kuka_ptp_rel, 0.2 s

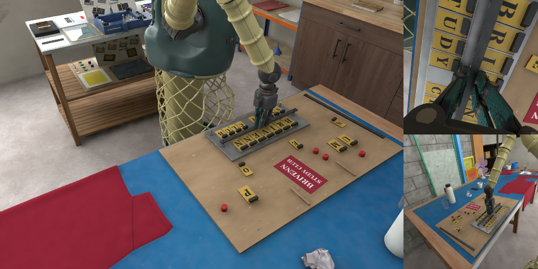R joints 142 26 10 127 -62 -30 -23, 574 -266 62, 0 1 -100, 96 -29 0, 16. Torso joints 604. Base. Camera 1056 -1213 845, -50 58 -64, 76 65 0

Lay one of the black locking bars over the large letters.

PTP_REL {A1 -0.19, A2 -0.01, A3 -0.14, A4 -0.07, A5 -0.15, A6 0.20, A7 0.00}
GRIP(0.0)
